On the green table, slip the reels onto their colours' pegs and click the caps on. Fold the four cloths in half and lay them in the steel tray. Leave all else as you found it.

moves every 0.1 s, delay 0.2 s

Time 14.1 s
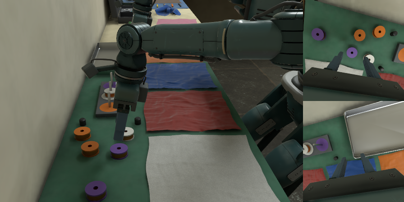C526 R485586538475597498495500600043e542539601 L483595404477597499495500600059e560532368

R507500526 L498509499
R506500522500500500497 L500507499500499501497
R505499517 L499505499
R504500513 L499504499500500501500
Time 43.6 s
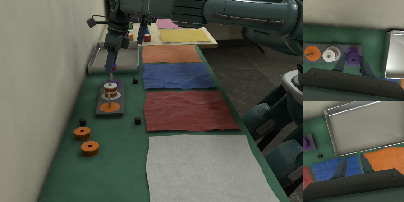C526 R489586554475597498494500600040e553540610 L466592498474597503512500599040e526532437

L501506500
L500506500
L500508500
L500509500
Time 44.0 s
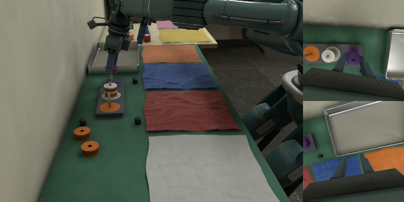C526 R489586554475597498494500600040e553540610 L467594498474597503513501599040e525533437

L500511500
L500511500
L500511500
L500510500
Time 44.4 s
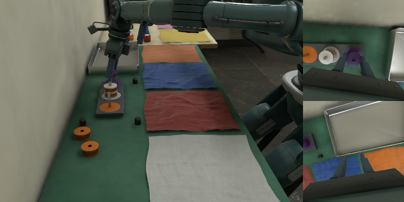C526 R489586554475597498494500600040e553540610 L467598498474597503513501599040e525535437

hold
hold
hold
hold
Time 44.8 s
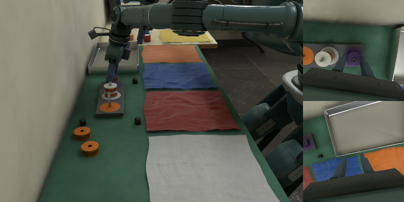C526 R489586554475597498494500600040e553540610 L467601498474597503513500599040e525537437

hold
L500500500501500500516
hold
L501500500500500500500
hold
L500500500
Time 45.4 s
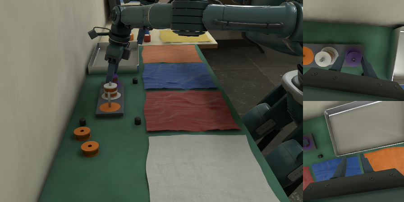C526 R489586554475597498494500600040e553540610 L467601498474597504513500599056e525537437

hold
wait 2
L500498500
L500494500
L500487500
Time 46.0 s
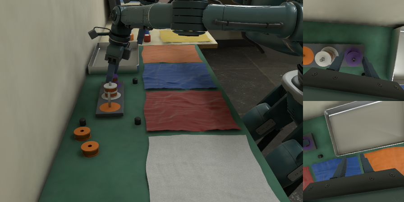C526 R489586554475597498494500600040e553540610 L467601498474597503513500599056e525537437

L500482499
L500477498
L499475494
L499479484500499500500
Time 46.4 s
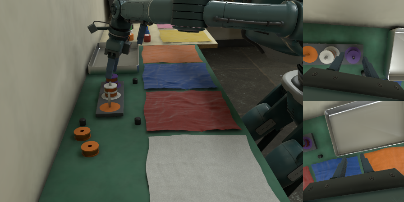C526 R489586554475597498494500600040e553540610 L467594498474597503513500599056e525533436

L499486472500498500500
L498493462500497500500
L498497457500497500500e504493463
L498500454500497500500e505495463
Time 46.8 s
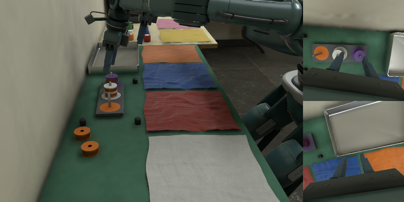C526 R489586554475597498494500600040e553540610 L466587487474596503510500599056e526529426

L498501454500497499500e507495465
L498501454500497499500e509498465
L498500454500497500500
L498500453500497500500
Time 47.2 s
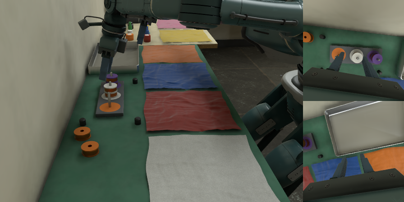C526 R489586554475597498494500600040e553540611 L466587468474597502506500600056e529527411

L498500454499497500500
L498500454499497500500
L498500454500497500500
L498500454500497500500
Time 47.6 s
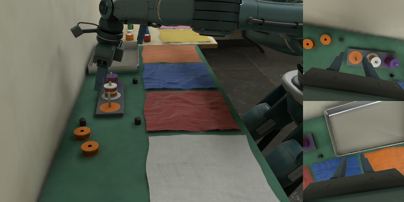C526 R489586554475597498494500600040e553540611 L465587446474596500501500600056e534528398

L499501454500497500500
L499502455500497500500
L498504456500497500500
L498510459
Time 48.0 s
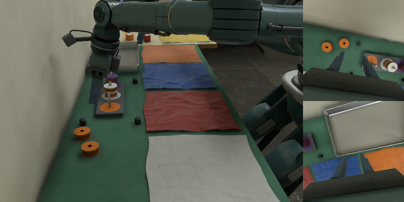C526 R489586554475597498494500600040e553540611 L465587430474596500498500600056e540529387

L499517463500498500500
L499521467
L499523472
L499523478
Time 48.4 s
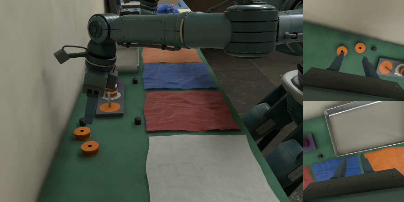C526 R489586554475597498494500600040e553540611 L464593414474596499495499600056e545533380

L500522484
L500520490
L500519495e498505501
L500516498
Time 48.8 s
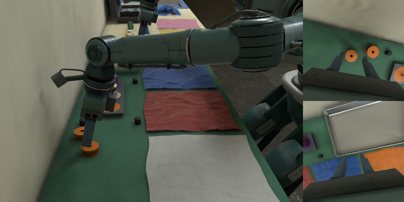C526 R489586554475597498494500600040e553540611 L464602407474596499495500600056e547537378

L500513500
L500509500
L500505501
L500502500
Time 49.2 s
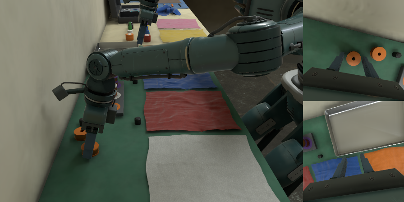C526 R489586554475597498494500600040e553539611 L464608406474596499495500600056e546539379

L500501500
hold
hold
L500500500500500500477
hold
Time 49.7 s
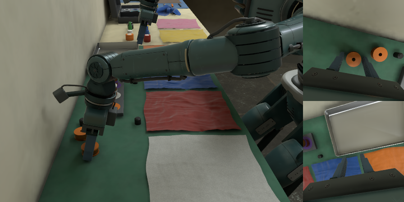C526 R489586554475597498494500600040e553539611 L464609406474596499495500600056e546539379

hold
hold
hold
hold
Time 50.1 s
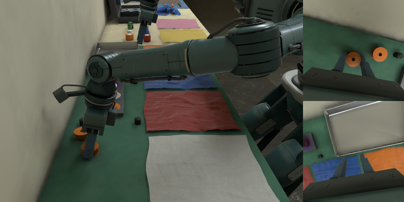C526 R489586554475597498494500600040e553539611 L464609406474596499495500600040e546539379

hold
L500500500500500499490
hold
hold
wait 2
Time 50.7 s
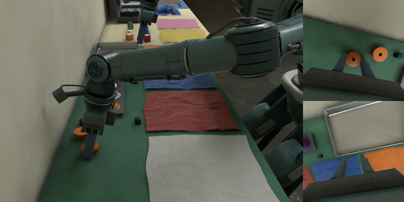C526 R489586554475597498494500600040e553539611 L464609406474597499495500600040e546539379

L500497501
L500494502
L500487504
L501482506
L501475509
L501470511
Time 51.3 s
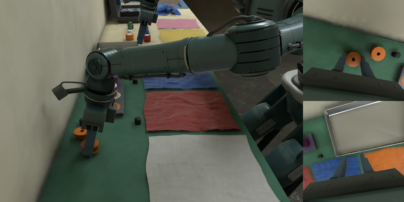C526 R489586554475597498494500600040e553539611 L464605407474597499495500600040e546537379

L502467515
L502467520
L503475527
L504484535
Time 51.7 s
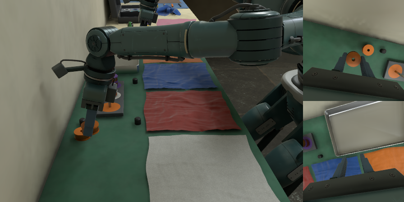C526 R489586554475597498494500600040e553539611 L465591414474597499495500600040e545532380

L505493540e489491516
L504497544
L505499545500501501500
L505500544
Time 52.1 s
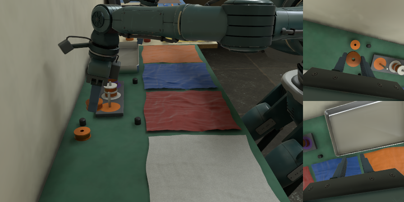C526 R489586554475597498494500600040e553540610 L466587427474597499495500600040e541528386

L505500541
L504500538
L503500533
L503500529
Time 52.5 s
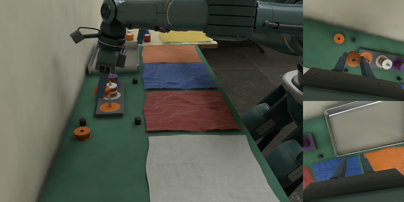C526 R489586554475597498494500600040e553540610 L468587445474596499496500600040e536527395

L503502522
L502505517
L501508509
L500510504
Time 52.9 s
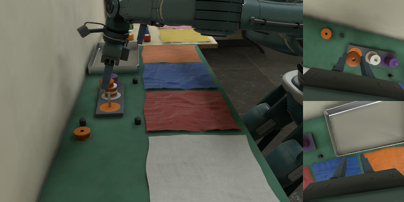C526 R489586554475597498494500600040e553540610 L469588456474596499496500600040e533527401

L500509500
L500505500
L500502500
hold
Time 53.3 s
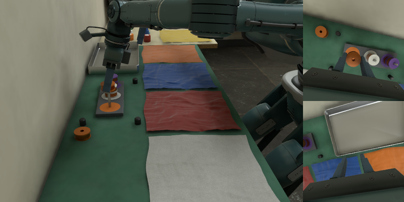C526 R489586554475597498494500600040e553540610 L469591458474596499496500600040e532529402

hold
hold
L501502500500499500500
L502504500
L501506500
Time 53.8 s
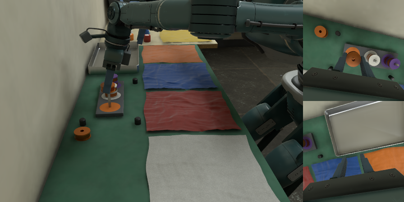C526 R489586554475597498494500600040e553540610 L469592458474596499495500600040e532529402

L500506500
L500507500
L500508500
L500510500
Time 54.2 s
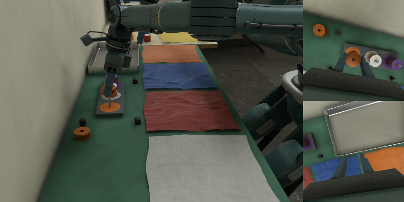C526 R489586554475597498494500600040e553540610 L470594458474596499495500600040e532531402

L500511500
L500512500
L500512500
L500512500
